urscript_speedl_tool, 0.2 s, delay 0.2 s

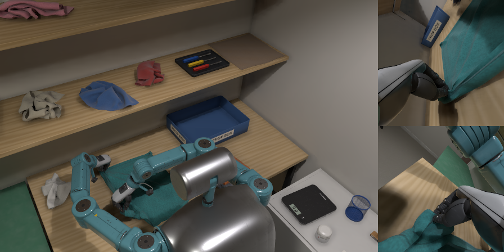R -236 1239 889, 1 100 0, -93 1 -38, 0, tips 16 38 125, 22 51 126, 4 48 126. L -372 1276 1146, -14 95 28, -66 12 -74, 0, tips 13 -40 125, 21 -48 125, 6 -50 125. Base. Camera 1311, 3 65 76, 100 -4 0

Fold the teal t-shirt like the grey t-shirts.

speedl(in_tool([0.001, 0.006, 0.007, 0.00, 0.00, 0.00]), a=5) # right
rq_move(254) # right
set_thumb([0.000, 0.000, 0.000]) # right
set_index([0.000, 0.000, 0.000]) # right
set_middle([0.000, 0.000, 0.000]) # right
speedl(in_tool([-0.004, 0.003, 0.002, -0.04, -0.01, 0.02]), a=5) # left
rq_move(255) # left
set_thumb([0.000, 0.000, 0.000]) # left
set_index([0.000, 0.000, 0.000]) # left
set_middle([0.000, 0.000, 0.000]) # left
set_base([0.000, 0.000, 0.00])
